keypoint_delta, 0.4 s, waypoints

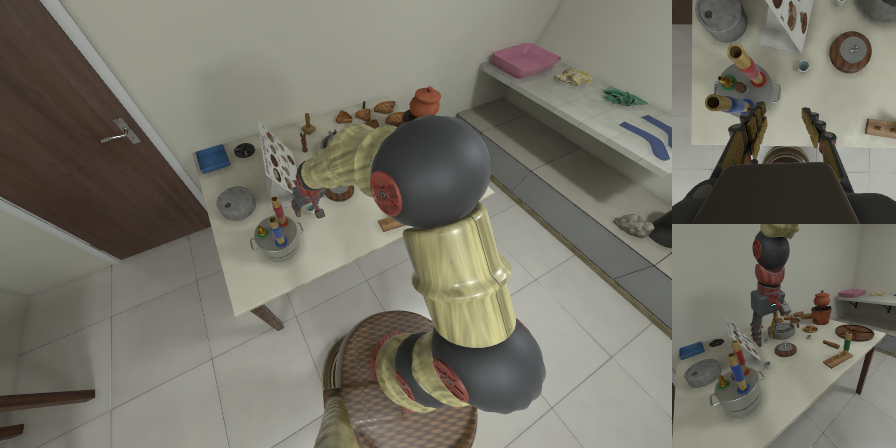R -111 712 526, -18 93 32, 87 0 50, 58. Camera 1826, 0 85 53, 100 0 0

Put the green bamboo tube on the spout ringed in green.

R630516543516501526531500490
